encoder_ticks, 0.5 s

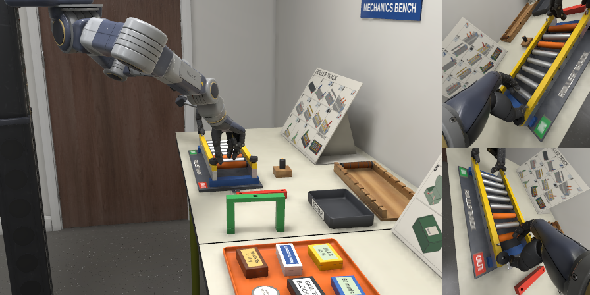R joints 67 84 -120 103 66 -26 14, 458 -227 90, 0 0 -100, 82 57 0, 43, tips 11 20 124, 24 77 125, 6 77 126, -10 40 66, -22 39 59. L joints 45 57 -94 94 47 -53 17, 506 74 90, 0 0 -100, -79 61 0, 40, tips 17 -23 124, 24 -78 125, 6 -78 125, -10 -40 66, -21 -39 60. Torso joints 654. Base. Camera 17 -1517 511, 30 91 -28, 95 -32 -2
2810,3007,679,3223,2802,1754,2207,43,11,20,124,24,77,125,6,77,126,-10,40,66,-22,39,59,2558,2696,978,3120,2580,1449,2238,40,17,-23,124,24,-78,125,6,-78,125,-10,-40,66,-21,-39,60,654,0,0,2048

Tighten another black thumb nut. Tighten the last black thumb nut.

2869,2997,671,3283,2747,1739,2228,46,16,16,124,24,77,125,6,77,126,-10,40,65,-21,39,59,2631,2696,952,3160,2578,1446,2233,48,16,-14,125,24,-78,125,6,-78,125,-10,-40,66,-22,-39,59,657,0,0,2048
